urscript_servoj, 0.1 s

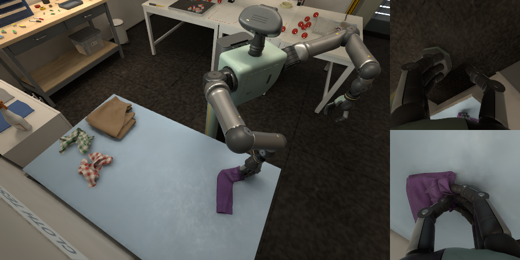R joints 99 22 -126 116 -73 0 109, 394 -195 826, -9 -28 -95, 31 90 -30, 1, tips 0 -11 146, 23 2 146, 0 8 149, -23 2 145. L joints 146 73 -143 121 -84 12 -62, 406 421 994, 0 0 -100, 97 -23 0, 43, tips 0 31 145, 23 -30 146, 0 -30 147, -23 -30 147. Torso joints 728. Base. Camera 649 -659 1824, -53 29 -80, 48 88 0
servoj([1.7334, 0.3872, -2.1980, 2.0187, -1.2813, -0.0046, 1.8972]) # right
rq_move(253) # right
set_thumb([0.000, -0.011, 0.146]) # right
set_index([0.023, 0.002, 0.146]) # right
set_middle([0.000, 0.008, 0.149]) # right
set_ring([-0.023, 0.002, 0.145]) # right
servoj([2.5472, 1.2816, -2.5014, 2.1105, -1.4648, 0.2135, -1.0808]) # left
rq_move(167) # left
set_thumb([0.000, 0.031, 0.145]) # left
set_index([0.023, -0.030, 0.146]) # left
set_middle([0.000, -0.030, 0.147]) # left
set_ring([-0.023, -0.030, 0.147]) # left
set_torso([0.728])
set_base([0.000, 0.000, 0.0000])

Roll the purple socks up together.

servoj([1.7348, 0.3913, -2.1986, 2.0206, -1.2816, -0.0050, 1.8947]) # right
rq_move(255) # right
set_thumb([0.000, -0.015, 0.144]) # right
set_index([0.023, 0.013, 0.146]) # right
set_middle([0.000, 0.013, 0.147]) # right
set_ring([-0.023, 0.013, 0.146]) # right
rq_move(166) # left
set_middle([0.000, -0.030, 0.146]) # left
set_ring([-0.023, -0.029, 0.146]) # left
set_base([0.000, 0.000, 0.0005])
